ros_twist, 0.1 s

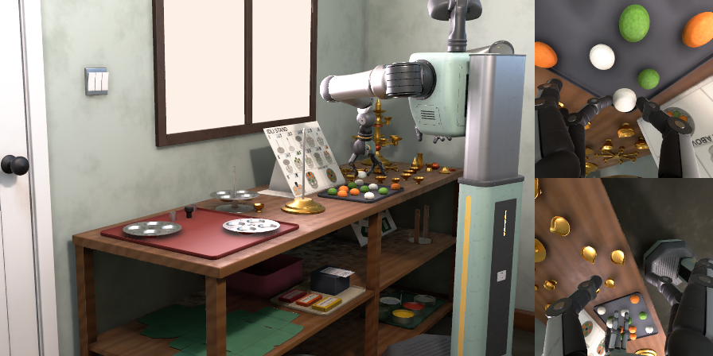R 486 -387 200, 0 0 -100, -100 0 0, 64, tips 0 -42 145, 23 99 132, 0 40 147, -23 99 132. L 562 -77 71, 17 -12 -98, 56 83 0, 32, tips 0 27 145, 23 -89 139, 0 -23 146, -23 -90 139. Base. Camera -1433 1884 532, 79 -58 -17, -59 -81 0

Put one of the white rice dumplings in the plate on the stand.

right_twist: {linear: {x: 0.001, y: 0.005, z: 0.002}, angular: {x: 0.00, y: 0.00, z: 0.00}}
right_gripper: {position: 0.065}
right_thumb: {thumb_x: 0.000, thumb_y: 0.000, thumb_z: 0.000}
right_index: {index_x: 0.000, index_y: 0.000, index_z: 0.000}
right_middle: {middle_x: 0.000, middle_y: 0.000, middle_z: 0.000}
right_ring: {ring_x: 0.000, ring_y: 0.000, ring_z: 0.000}
left_twist: {linear: {x: -0.028, y: 0.258, z: 0.090}, angular: {x: -0.04, y: 0.01, z: -0.17}}
left_gripper: {position: 0.017}
left_thumb: {thumb_x: 0.000, thumb_y: 0.000, thumb_z: 0.000}
left_index: {index_x: 0.000, index_y: 0.000, index_z: 0.000}
left_middle: {middle_x: 0.000, middle_y: 0.000, middle_z: 0.000}
left_ring: {ring_x: 0.000, ring_y: 0.000, ring_z: 0.000}
cmd_vel: {linear: {x: 0.000, y: 0.000}, angular: {z: 0.00}}
